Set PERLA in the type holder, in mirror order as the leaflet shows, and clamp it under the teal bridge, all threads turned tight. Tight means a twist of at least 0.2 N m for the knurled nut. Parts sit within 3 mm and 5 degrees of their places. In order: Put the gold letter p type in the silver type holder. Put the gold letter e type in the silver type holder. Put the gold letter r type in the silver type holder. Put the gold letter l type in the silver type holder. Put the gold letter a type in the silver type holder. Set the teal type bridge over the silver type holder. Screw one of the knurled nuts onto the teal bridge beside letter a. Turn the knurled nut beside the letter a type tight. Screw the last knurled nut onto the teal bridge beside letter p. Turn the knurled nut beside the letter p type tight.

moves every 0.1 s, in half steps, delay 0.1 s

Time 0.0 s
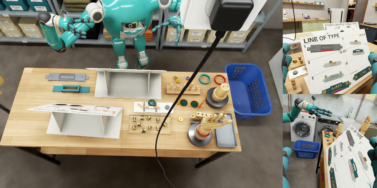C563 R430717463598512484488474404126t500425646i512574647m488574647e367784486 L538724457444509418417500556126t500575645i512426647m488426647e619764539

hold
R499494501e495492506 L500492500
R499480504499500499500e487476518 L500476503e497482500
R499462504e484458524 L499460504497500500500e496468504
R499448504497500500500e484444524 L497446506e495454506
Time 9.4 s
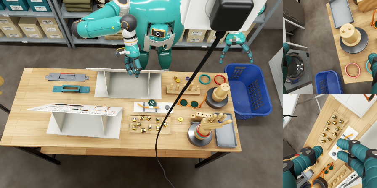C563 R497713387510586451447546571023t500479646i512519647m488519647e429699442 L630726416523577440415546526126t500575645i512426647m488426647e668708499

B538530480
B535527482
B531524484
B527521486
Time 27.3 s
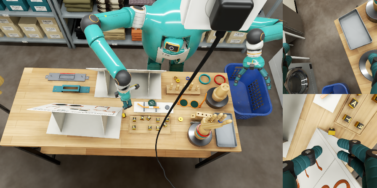C563 R483757369494600494547498412027t500478646i512521647m488521647e445683434 L642726382517577438418546534126t500575645i512426647m488426647e689708458

R521544495488536532500
R518546495486538536500
R515548495486540536500e581498449
R512548495486538533500
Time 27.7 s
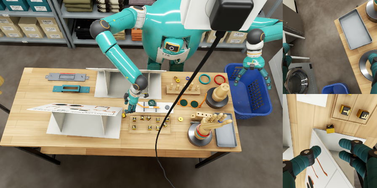C563 R487767368467594490522497402030t500476646i512523647m488523647e457682426 L642726382517577438418546534126t500575645i512426647m488426647e689708458

R508546494487532529500
R503546497490526523500 L500500500
R497546497494516513500
R493542496497508506500
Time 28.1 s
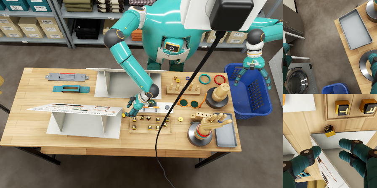C563 R488777367447585492501491400030t500476646i512523647m488523647e473686416 L642726382517577438418546534126t500575645i512426647m488426647e689708458

R491532498
R491520498
R494510500
hold
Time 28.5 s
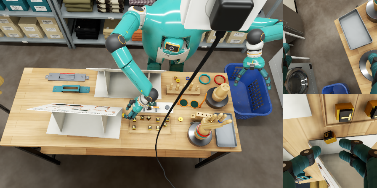C563 R486784366446584493498490400030t500476646i512523647m488523647e475690413 L642726382517577438418546534126t500575645i512426647m488426647e689708458

hold
R497504497499500501500
R494510497
R490516499499498501500e491516498
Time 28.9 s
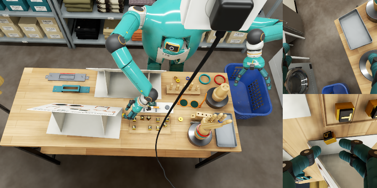C563 R485784366445583492499490401030t500476646i512523647m488523647e474691413 L642726382517577438418546534126t500575645i512426647m488426647e689708458

R487520499500498503500e487522496
R486522498500500503500e493520496
R489522498499500504500e497516495
R491514498e500510497
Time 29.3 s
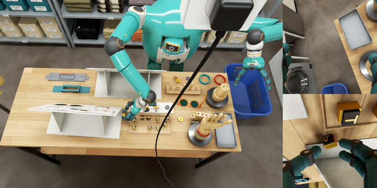C563 R483789366444582492499489401030t500476646i512523647m488523647e473695412 L642726382517577438418546534126t500575645i512426647m488426647e689708458

R492516500
R494508497
hold
R499502499
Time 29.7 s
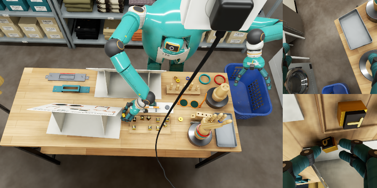C563 R481792366443582491500489401030t500476646i512523647m488523647e473697412 L642726382517577438418546534126t500575645i512426647m488426647e689708458

hold
hold
R500500503497492500500
R499502504496486499500
R499500501497488500500
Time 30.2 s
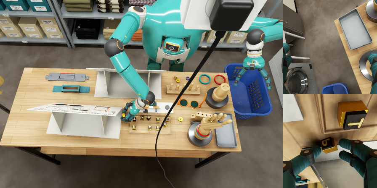C563 R481792365443582489502488401030t500476646i512523647m488523647e472697412 L642726382517577438418546534126t500575645i512426647m488426647e689708458

R500500500
hold
hold
Rt500506500i500494500m500495500
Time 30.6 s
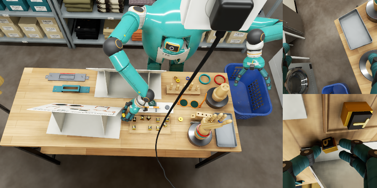C563 R481792366444581485507487401030t500476646i512523647m488523647e471696413 L642726382517577438418546534126t500575645i512426647m488426647e689708458

hold
Rt500506500m500495500
Rt500505500i500494500m500495500
Rt500501500i500499500m500495500
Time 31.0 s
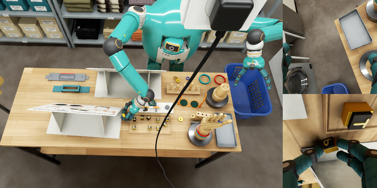C563 R481792366444581485507487401020t500481646i512519647m488518647e471696413 L642726382517577438418546534126t500575645i512426647m488426647e689708458

Rt500504499i500497499m500499500
Rt500507497i500494498m500498499
Rt500511496i500491497m500496498
Rt500510496m500495498
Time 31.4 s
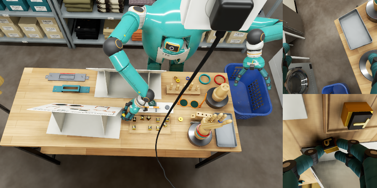C563 R481792366444581485507487401017t500483646i512518647m488515646e471696413 L642726382517577438418546534126t500575645i512426647m488426647e689708458

R500498500t500510496i500489496m500495498
R503492500
R507482501i500488496
R513462504t500508497
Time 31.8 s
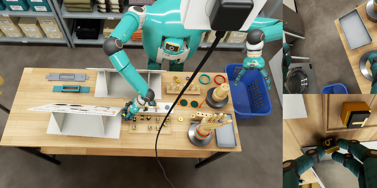C563 R481791366444581485507487401013t500485645i512519647m488510644e471695413 L642726382517577438418546534126t500575645i512426647m488426647e689708458

R522440506500500497500
R525422509502502491500e490450523
R522410512506502481500e475446534
R505404512508504473500e449452548
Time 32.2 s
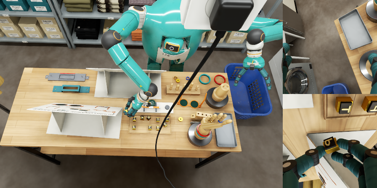C563 R486777367448584486506488401013t500485645i512519647m488509644e470688416 L642726382517577438418546534126t500575645i512426647m488426647e689708458

R479402511508508464500e425466559
R448420513508518461500e414482566
R423442511508528458500e413502564
R408456509505538459500e419512564
